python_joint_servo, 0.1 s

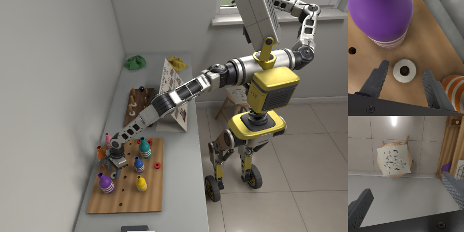R joints 117 41 -104 80 -70 97 -141, 499 -239 362, 0 0 -100, 0 100 0, 110. L joints 84 112 -144 52 -69 33 60, -70 804 49, -20 36 -91, 87 49 1, 54. Torso joints 418. Base. Camera -667 603 1003, 67 -15 -73, -27 -96 -5
right.servo_j([2.048, 0.709, -1.817, 1.404, -1.230, 1.701, -2.469])
right.gripper.move(0.110)
left.servo_j([1.464, 1.959, -2.518, 0.902, -1.205, 0.571, 1.044])
left.gripper.move(0.054)
torso.move(0.418)
base.move(0.000, 0.000, 0.000)

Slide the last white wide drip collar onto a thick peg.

right.servo_j([2.049, 0.709, -1.817, 1.403, -1.229, 1.702, -2.470])
left.servo_j([1.650, 2.003, -2.548, 0.864, -1.376, 0.627, 1.071])
